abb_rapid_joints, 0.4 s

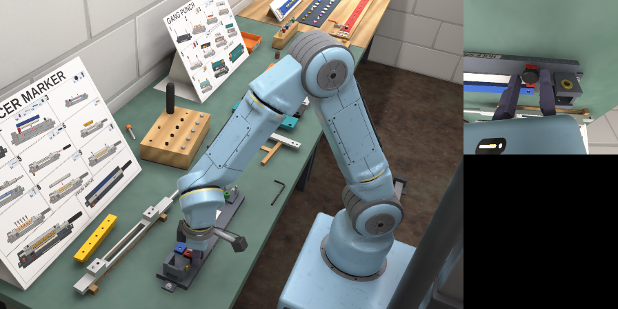R joints -29 24 14 123 -21 39 22, 370 265 901, 0 0 -100, -32 95 0, 30. Torso joints 474. Base. Camera 85 862 1717, 28 -73 -62, -90 -42 9
MoveAbsJ [-29.0,24.1,14.2,123.1,-20.6,39.1,22.0], vmax, fine, tool0;
g_MoveTo 30.4;
Set_torso [474.5];
Set_base [0.0,0.0,0.0];

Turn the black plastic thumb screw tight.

MoveAbsJ [-16.7,24.8,29.4,125.4,-31.8,40.3,-20.7], vmax, fine, tool0;
Set_torso [473.6];
Set_base [0.0,-0.2,0.0];
